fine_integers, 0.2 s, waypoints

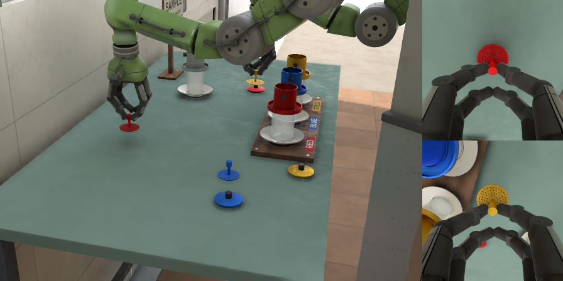R 442 -61 135, 10 -6 -99, 56 83 1, 8, tips 18 -11 147, 18 12 147, -18 8 145, -18 -5 144. L 509 310 77, 7 -9 -99, 83 56 1, 8, tips 19 11 146, 18 -12 146, -18 -6 144, -18 7 144. Base. Camera -511 994 557, 66 -62 -42, -68 -74 2
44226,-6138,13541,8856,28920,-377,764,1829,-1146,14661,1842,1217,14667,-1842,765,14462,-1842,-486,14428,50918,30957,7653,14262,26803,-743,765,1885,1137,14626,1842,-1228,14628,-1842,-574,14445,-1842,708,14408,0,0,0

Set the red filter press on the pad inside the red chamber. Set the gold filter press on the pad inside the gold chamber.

43293,-10113,17902,8887,28962,-541,0,1829,-332,14287,1842,95,14231,-1842,296,14271,-1842,66,14170,48013,25865,9042,14294,26820,-898,0,1886,404,14325,1842,-222,14233,-1842,-150,14265,-1842,287,14233,12,22,-5
